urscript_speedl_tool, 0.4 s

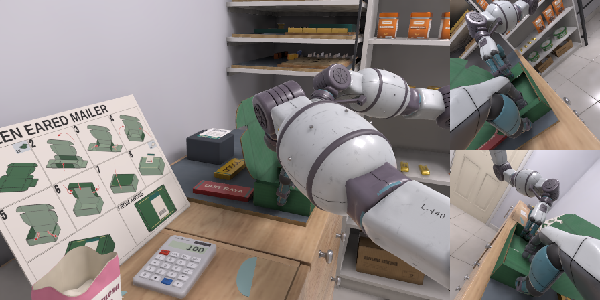R 227 345 969, -18 98 -12, -52 -20 -83, 46, tips 22 26 153, 30 93 154, 6 91 154. L 139 370 793, -15 99 3, -42 -4 -91, 7, tips 21 -44 153, 31 -70 154, 6 -71 154. Base. Camera 422, 0 31 95, 100 -1 0

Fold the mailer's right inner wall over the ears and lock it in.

speedl(in_tool([-0.002, 0.000, 0.006, 0.14, -0.02, -0.07]), a=5) # right
rq_move(198) # right
set_thumb([0.003, 0.039, -0.007]) # right
set_index([-0.001, -0.022, -0.004]) # right
set_middle([0.000, -0.011, -0.003]) # right
speedl(in_tool([0.001, 0.004, -0.001, 0.04, 0.00, -0.01]), a=5) # left
rq_move(255) # left
set_thumb([0.000, 0.000, 0.000]) # left
set_index([0.000, 0.000, 0.000]) # left
set_middle([0.000, 0.000, 0.000]) # left
set_base([0.000, 0.000, 0.000])
